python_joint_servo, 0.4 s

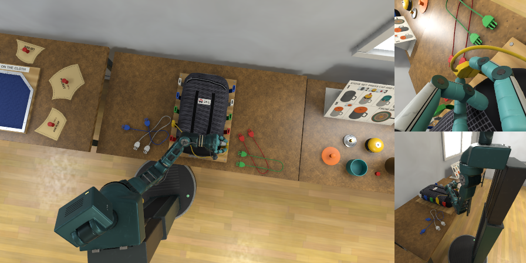R joints 49 9 106 -71 -57 -122, 257 -474 164, -17 -74 -65, 12 64 -76, 36, tips 0 29 106, 22 12 157, -21 12 156. Torso joints 676. Base. Camera 182 -321 1524, 12 0 -99, -11 -99 -1
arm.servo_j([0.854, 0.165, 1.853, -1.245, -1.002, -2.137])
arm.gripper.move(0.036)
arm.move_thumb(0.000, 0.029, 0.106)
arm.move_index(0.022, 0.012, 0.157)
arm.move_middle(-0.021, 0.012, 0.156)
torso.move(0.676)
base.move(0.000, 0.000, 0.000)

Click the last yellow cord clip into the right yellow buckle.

arm.servo_j([0.855, 0.167, 1.854, -1.245, -1.001, -2.138])
arm.gripper.move(0.061)
arm.move_index(0.040, 0.023, 0.156)
arm.move_middle(-0.038, 0.022, 0.155)
